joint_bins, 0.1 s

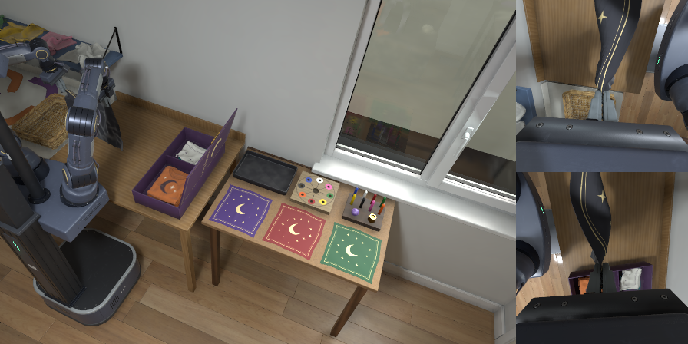R joints -57 1 -27 96 -14 81 -61, 372 -124 476, 16 14 -98, 99 1 17, 2. L joints -25 4 11 95 -23 85 -52, 370 119 472, 17 0 -99, -99 -2 -17, 2. Torso joints 566. Base. Camera -639 -1207 1564, 64 21 -74, 39 -92 7

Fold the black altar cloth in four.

125 128 124 130 128 126 128 0 128 128 128 130 128 126 128 0 121 128 128 128
